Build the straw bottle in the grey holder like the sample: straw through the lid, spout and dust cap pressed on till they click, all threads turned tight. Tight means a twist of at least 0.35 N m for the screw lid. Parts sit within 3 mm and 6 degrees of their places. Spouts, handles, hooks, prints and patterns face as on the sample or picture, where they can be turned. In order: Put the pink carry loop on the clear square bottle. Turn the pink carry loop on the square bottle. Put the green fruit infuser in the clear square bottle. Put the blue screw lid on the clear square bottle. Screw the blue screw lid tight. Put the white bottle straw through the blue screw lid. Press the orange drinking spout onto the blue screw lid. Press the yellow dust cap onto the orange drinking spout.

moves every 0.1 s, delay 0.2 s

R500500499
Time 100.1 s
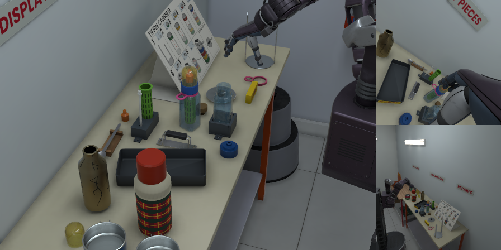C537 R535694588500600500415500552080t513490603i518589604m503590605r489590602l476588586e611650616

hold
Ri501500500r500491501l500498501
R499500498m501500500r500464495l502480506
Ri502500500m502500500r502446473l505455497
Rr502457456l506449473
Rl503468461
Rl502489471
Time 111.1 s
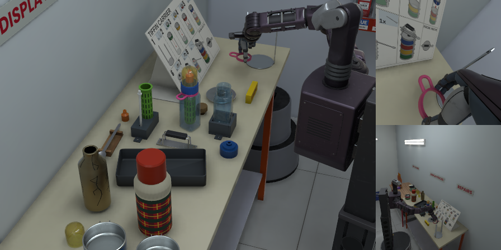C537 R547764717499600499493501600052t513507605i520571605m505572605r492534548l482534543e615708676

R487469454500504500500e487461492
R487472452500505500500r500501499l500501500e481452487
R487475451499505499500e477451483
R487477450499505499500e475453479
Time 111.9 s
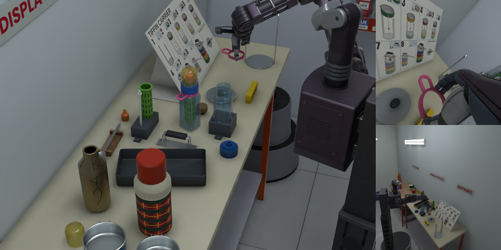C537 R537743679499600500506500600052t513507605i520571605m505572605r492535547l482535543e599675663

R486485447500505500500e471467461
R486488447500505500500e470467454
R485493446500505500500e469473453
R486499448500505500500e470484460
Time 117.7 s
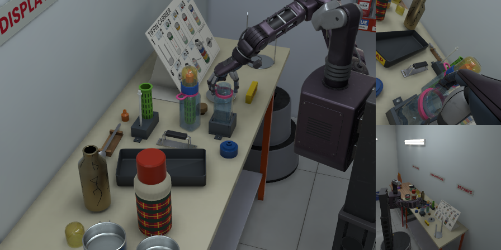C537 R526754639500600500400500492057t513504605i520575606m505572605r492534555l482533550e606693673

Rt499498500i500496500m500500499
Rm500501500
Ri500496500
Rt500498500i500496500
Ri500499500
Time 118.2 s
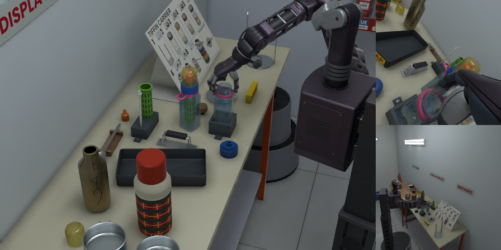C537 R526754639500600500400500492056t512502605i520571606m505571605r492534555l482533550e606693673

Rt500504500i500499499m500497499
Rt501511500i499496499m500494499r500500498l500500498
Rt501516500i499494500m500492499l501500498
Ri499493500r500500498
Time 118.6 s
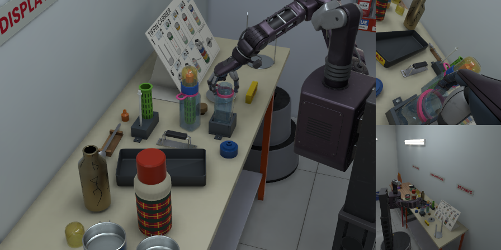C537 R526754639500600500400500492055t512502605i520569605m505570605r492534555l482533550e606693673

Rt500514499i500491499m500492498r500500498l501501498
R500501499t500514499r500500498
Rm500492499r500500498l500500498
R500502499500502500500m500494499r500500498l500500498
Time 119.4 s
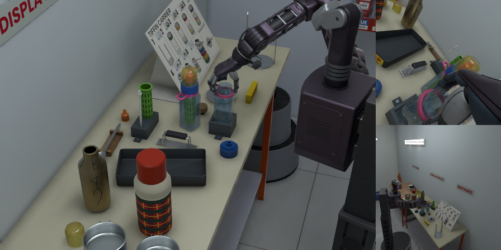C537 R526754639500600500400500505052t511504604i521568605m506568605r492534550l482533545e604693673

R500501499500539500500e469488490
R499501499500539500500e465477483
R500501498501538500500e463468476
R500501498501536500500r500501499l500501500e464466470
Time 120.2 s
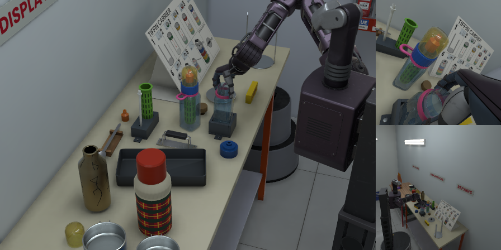C537 R525754639500600500447500584052t512504605i520569606m505569605r492536547l482535543e582678660

hold
R500499498t500508500i499495500m500496500
R500498498t500501500i500499500m500499500e500493496
R500498499t500498500i500502500m500502500
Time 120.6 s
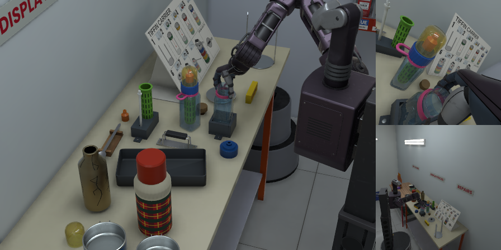C537 R526754640500600500447500585052t513504605i520569606m505569605r492536547l482535543e582678660

Rt500496500i500504500m500504500
Rt500492500i500512500m500511500r500500501l500500501
Rt500494500l500498502
Rt500499500i500506500r500499505l501498505
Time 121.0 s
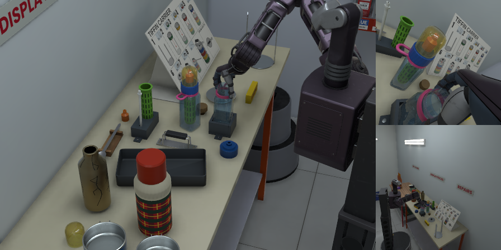C537 R526754639500600500447500585059t513501605i520572606m505572605r492536547l482535543e582676659

Rr500499503l500499503
R500490498e505488493
R500472498r500500502l500500501e514475487
R500456498e521472487
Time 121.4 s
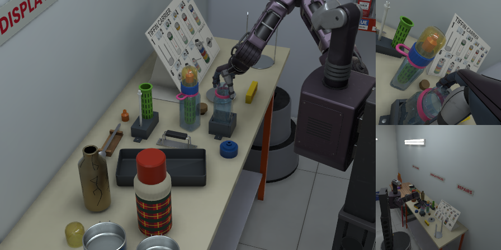C537 R526753640500600500447500585070t513498605i520580606m505580605r492535551l482533547e583675658

R499448498l500500501e524476490
R496446497500499499500r500500502l500500501e523475485
R492447496500498499500l500500501e518475480
R486450493500498500500r500499502l501499502e509479481
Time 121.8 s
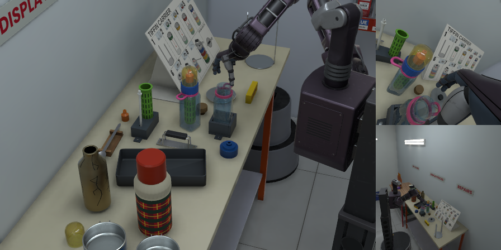C537 R525735639500600500447500585070t513498605i520580606m505580605r492535553l482533548e592663652

R480453490500498500500e498485483
R470465486500498500500e484487477
R460483483e471490471
R453500482500499500500e460499474
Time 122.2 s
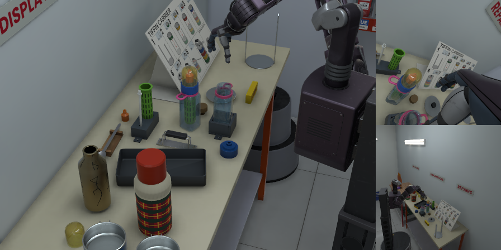C537 R519715636500600500444500583070t513498605i520580606m505580605r492534555l482532550e591656644

R451511485500498500500e455510483
R451518492e455519491
R451521499500498501500
R452521507
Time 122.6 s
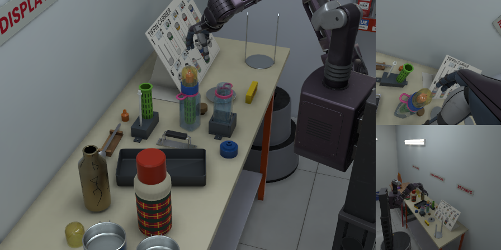C537 R500715630501600499443501582070t513498605i520580606m505580605r492534555l482532550e573659635

R454519515501498501500
R456520521
R459523525501499501500
R463528525501498501500
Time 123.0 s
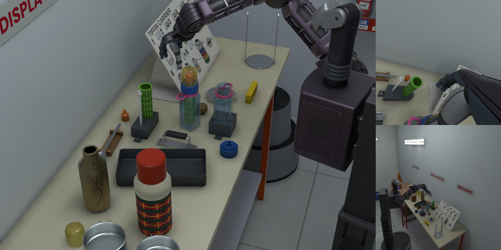C537 R480723634501600500440501580070t513498605i520580606m505580605r492534555l482532550e557672633

R468535523
R476539518500499501500e480542502
R486540511500499501500e487537506
R494532505
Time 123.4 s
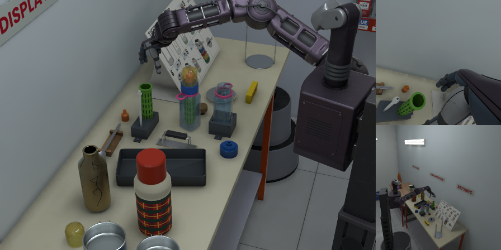C537 R465736644501600500439501579070t513498605i520580606m505580605r492534555l482532550e546688633

R499516502
hold
hold
hold
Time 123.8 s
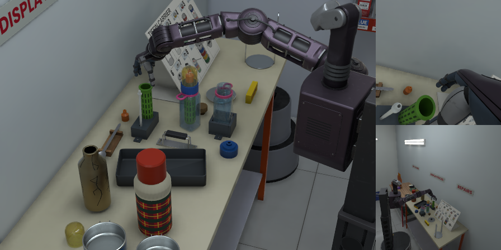C537 R462746646500600499438500578070t513498605i520580606m505580605r492534555l482532550e545695634

hold
hold
R500506499t500503500i500497500m500495500
R500512499
R500515499t500503500m500495500
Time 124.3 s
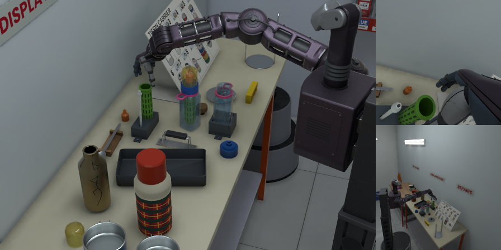C537 R462747646500600500438500579068t513499605i520580606m505579605r492534555l482532550e545695634

R500513499t500503500i500497500m500495500
R501510499m500495500e499509504
R501507499t499503500i500497500m500495500e498509504
R501506499t499503500i500497500m500495500
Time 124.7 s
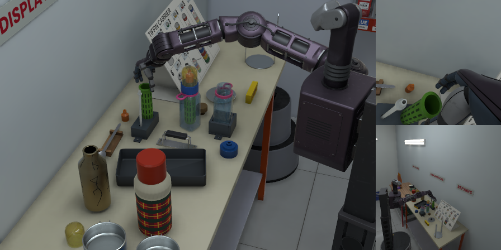C537 R462753646500600500438500578059t513503605i520576606m505573605r492534555l482532550e544698635

R500504499m501495500
Rt500503500i500497500m501495500
Ri500497500m500495500
Rt500503500m500495500
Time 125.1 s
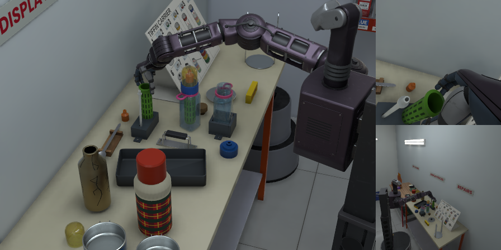C537 R462755647500600499438500579051t512505605i520573606m506566605r492534555l482532550e544700636

Rt500503500i500497500m500495500
Ri500497500m500495500
Rt500503500i500496500m500495500
R501489498t500498500i500496500m500500499
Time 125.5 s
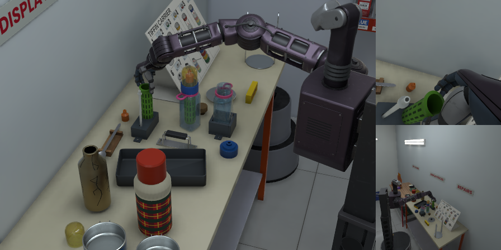C537 R462755647500600500438500579044t512508605i520569606m505561606r492534555l482532550e544700636

R501469499i500495500m500501500
R501452500i500494500
R502444500i500494499
R506444502i500493500
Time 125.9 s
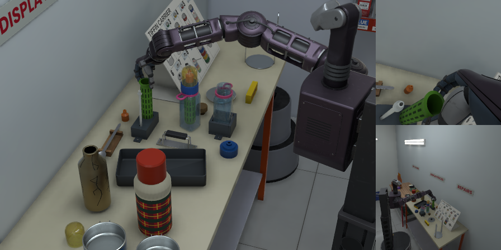C537 R462744647500600500438500579043t512506605i520563606m505561606r492534555l482532550e545695635

R510444507t500499500i500494500
R516448513i500495500e513474502
R523452519i500494500e519472508
R529459524i500494500e526472515
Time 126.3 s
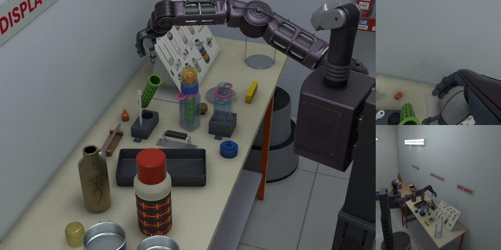C537 R466721650500600500438500578040t512506605i520556606m505561606r492534555l482532550e549686634

R534465528t500499500i500494500e531475521
R539471530i500493500e536476523
R542476530i500494500e540478522
R545477524i500493500e544476519
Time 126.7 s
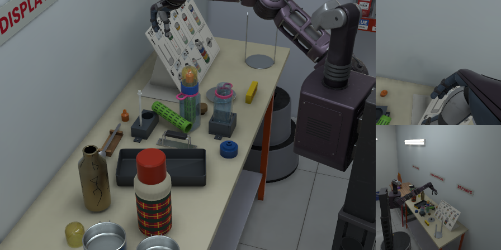C537 R479706662500600500438500578037t512505605i520549606m505561606r492534555l482532550e562675642

R548476513t500504500i499497499m500497499e546475514
R548475498t501510500i499496498m500494499r500500498l500501499e547477509
R546475483t500504500i500498500r499500500l500501500e545476501
R542476471t500506499m500495500r500500501e541475492
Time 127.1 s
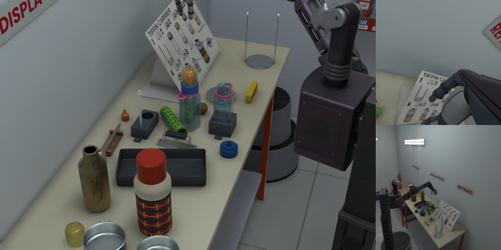C537 R499696668499600500438500578029t512508605i519542605m505558605r492534555l482533550e581665648

R538479462t500508499m500496500r500500501l500500501e536478488
R535487456m500496501e532483489
R533497454500500499500t500507500m500496500e529487491
R529513459t500506500m500495500e524492495
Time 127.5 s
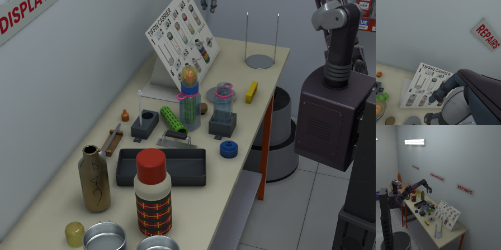C537 R515689654499600500438500578017t513517604i520541605m505553605r492534555l482533550e597656645

R522532468t500505500m500495500e517497500
R513543478t500506500m500495500
R507545487t500506500m500495500
R502535494t500505500m500495500e495509511
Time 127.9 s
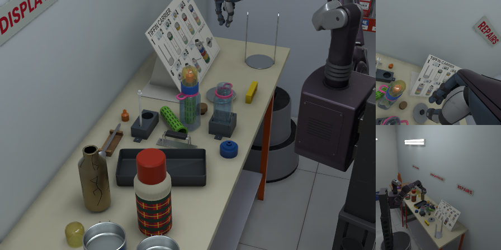C537 R525699641499600500438499578008t513523604i520541605m505547605r492534555l482533550e605654644

R500517497t500505500
Rt500505500
Rt500505500
Rt500505500
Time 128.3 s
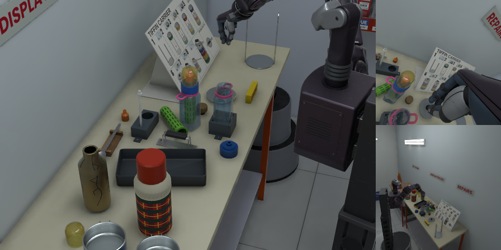C537 R526709640500600500438500578000t513530604i520541605m505542605r492534555l482533550e604656647

R498501497501500500500t500497500i500506500m500509500
R490510486503502501500t500489500i501515501m500515500
R482518472506504502500i500515501
R477522464507504503500i500511500
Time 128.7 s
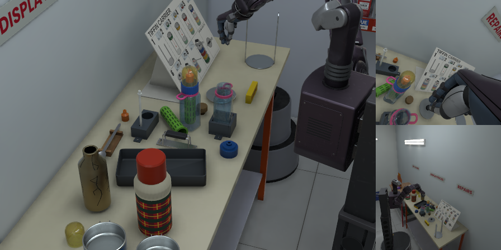C537 R525710638499600501439498579006t513529604i520547606m506549605r492534555l482533550e601655645

R477524463507504503500e460491465
R478525467507505504500e459495462
R478527469507505504500e457500461
R478530472507505503500
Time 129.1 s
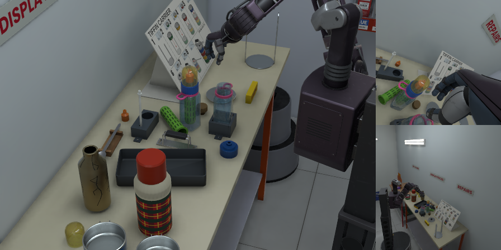C537 R515720624496599512445487582023t513522604i520557606m505557605r492534555l482533550e584651631

R478534478507505503500
R479538485507505503500e454525483
R480540491507504504500e453536497
R481542495507504504500e457538494
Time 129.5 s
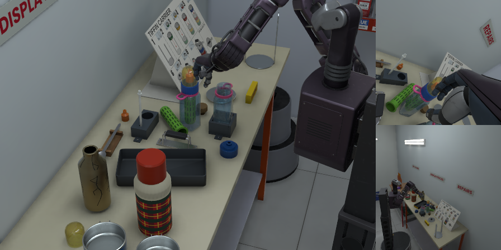C537 R506734615493597523452476584023t513521604i520557606m505557605r492534555l482533550e565657618

R481543496507504503500e463534482
R482542497506504503500e468533477
R483541499505503503500e472534482
R485540506503502502500e477535494
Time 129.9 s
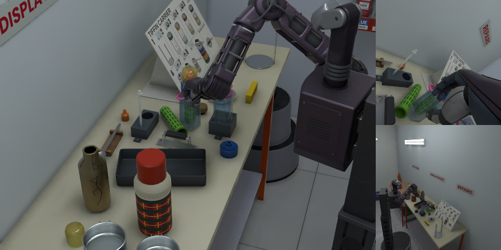C537 R498752614490594533458466584023t513521604i520557606m505557605r492534555l482533550e549672613

R488538513e482534506
R492531517e489528513
R495525517e493523515
R498518514e496517513
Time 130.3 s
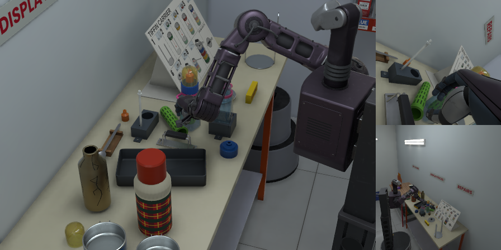C537 R492767619490593535460464584023t513521604i520557606m505557605r492534555l482533550e541686614

R499512511e498512511
R500506506
hold
hold
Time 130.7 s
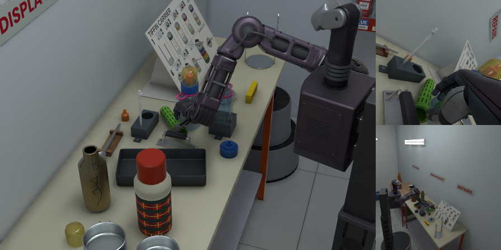C537 R491773624489593535460464584023t513521604i520557606m505557605r492534555l482533550e540691618

hold
R500506502t500503500i500498500m500498500
R500513504501499500500t500507499i499496499m500496499r500500499l500500499
R500515505t500502500i500498500m500499500r499500500e497515507
R500512504t500506499i499496499m500497499r500500499
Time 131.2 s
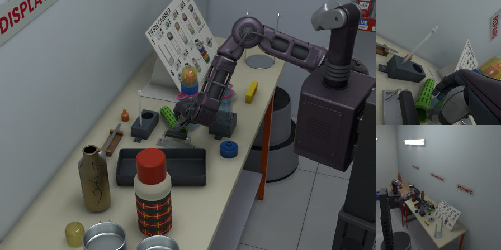C537 R491775624489593535460463584021t513523604i520557606m505556605r492534555l482533550e539693618

R500510504t500501500i500499500m500499500r500500501
R500508503t500506498i500497499m500496499r500500499
R501506502t499500500i501500500m500499500r500500501
R500504501t500505499i500498500m500498499r500500499
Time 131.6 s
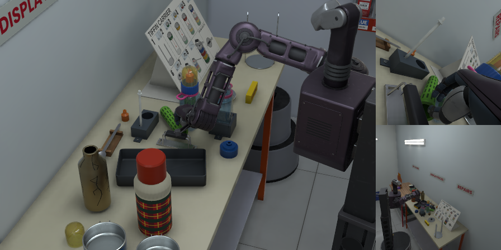C537 R491780626489593536459463584013t513527604i519553605m505553605r492534555l482533549e538698621

R500502500t500498501i500501501m500500501r500500501l500500501
Rt500496501m500501501
Rm500502501
hold
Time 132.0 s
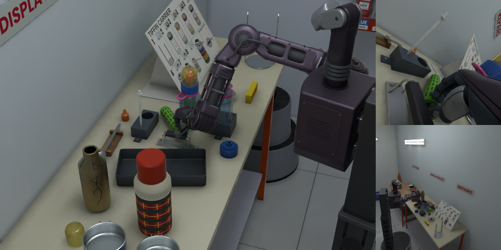C537 R491782627489593536459463584010t513530604i520553605m505552605r492533555l482533550e538699621

hold
Rt500504500i500495500m500495500
hold
Rt500505500i500494500m500495500
Rt500504500i500494499m500494499
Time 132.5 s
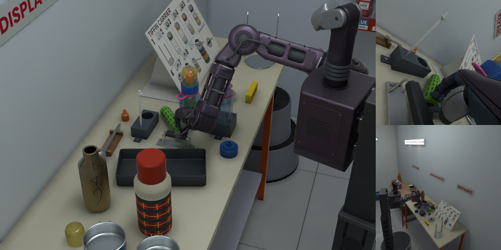C537 R491782627489593536459463584011t513527604i520551606m506551606r492533556l482533550e538699621

Rt500504501i500494500m500494500
Rt500504500i500495500m500494500
Rt500505500m500495500
Rt500505498i499497499m499497498r500500499
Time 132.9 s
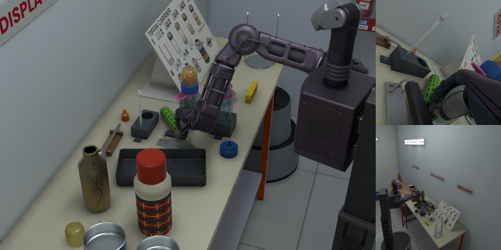C537 R491781627489593536460463583001t513532605i520545606m506546606r492533556l482533550e538699621

Rt501511495i498495497m499494496r500500498l501500498
Rt502514494i498494497m499493495r500500497
Rt501507498i499497499m500496498
Rt501506498r500500498l500500498
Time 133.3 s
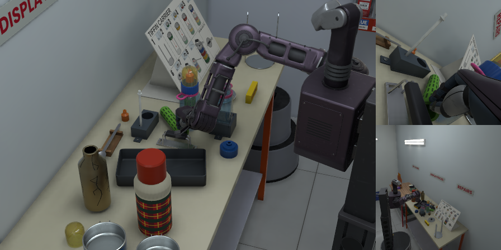C537 R491781627489593536460463583000t512534604i520542605m505545605r492533554l482533549e538699621

Rr500501498
Ri499496498
hold
R501501500
R501499500
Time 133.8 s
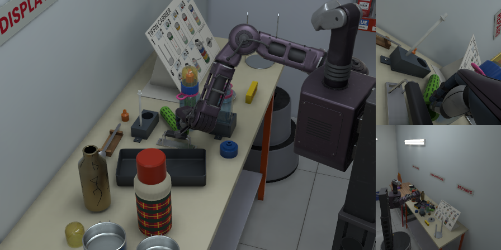C537 R491781627489593536460463583000t512534604i520542605m506545605r492534551l482533547e538699621

R501495500
R500490499i499498499
R499486498m499496498l500501499
R498484498t501506498i499497499r500500499
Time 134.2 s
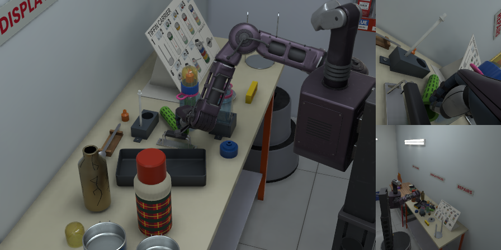C537 R491780627489593536459463584000t512536604i519542605m506543605r492534551l482533547e539697621

R497485498t501507498r500501499l500501499
R498490498t501508497i499495498m500497498r500501498l500500499
Rt502509496i499495498m500496498
Rt502510496i499494498m500495498l500500499
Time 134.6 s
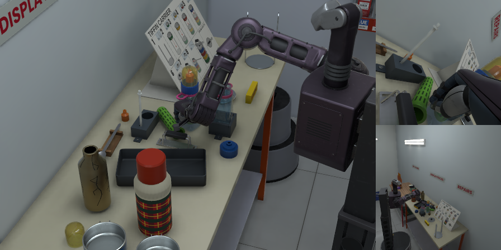C537 R490774627489593536460463584000t512536604i519542605m505543604r492535550l482534546e540693621

Rt502511496r500500499
Rt501503499i500498499m500499499r500501498l501501498
Rt501501500m500499500r500500499
Rr500500501l501500500
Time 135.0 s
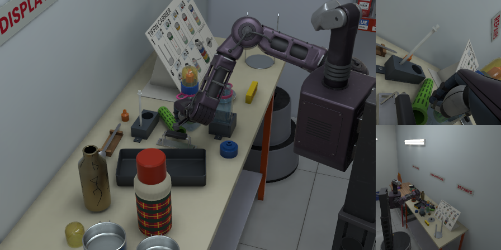C537 R490774627489593536459463584000t512537603i520541605m505543604r492535549l482534545e540693621

Ri499498500l500499502
R501500500
Rr500499501
Rt500503499i499497499
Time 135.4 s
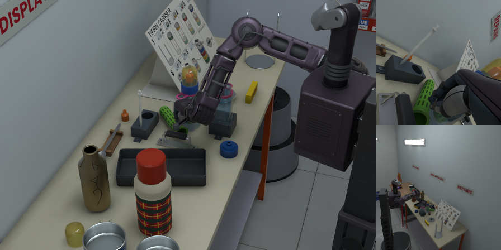C537 R490774627489593536459463584000t513535604i520542606m505543605r492535550l482534545e540693621

Rt501504499
Rr500500501
R502499496500496499500t501501500i500501500m500501500l500500501
R504498490502489496500t500490501i502512502m500512501r500500502
R505497485503485495500t500478501i502523501m500519501r500499504l500500501e503493501
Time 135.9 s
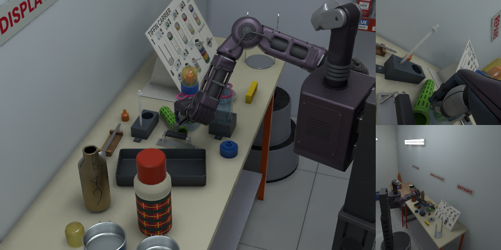C537 R490774627489593536459463583000t512535604i520541605m505543605r492534551l482534546e540693622

R505497484504483494500t500475500i501525501m500521500r500499504l500500501e503496504
R505498486504483494500i500519498m500517499l500500501e503499508
R505498488504482494500i499511498l500500501e504498509
R505499489503482494500l501499503e505498512
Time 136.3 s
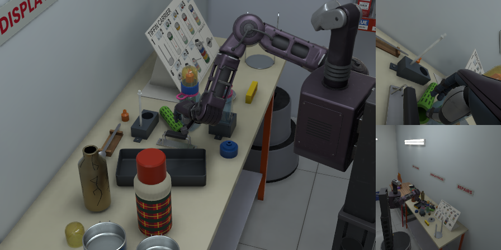C537 R492773621488592537439464571036t512514605i521563607m506563606r492534555l482534547e541691623

R505499491504483494500e505500513
R504500494504483495500e506500516
R503501497503483495500e507503518
R503502499503483494500
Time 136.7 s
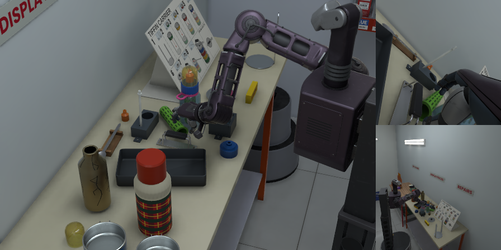C537 R494773617486591539421466550049t512509604i520570605m506570605r492534555l482533550e543691628

R503502502504482494500
R502502504504482494500e510498517
R501503506504483494500e512503524
R501504509503483494500e514506526
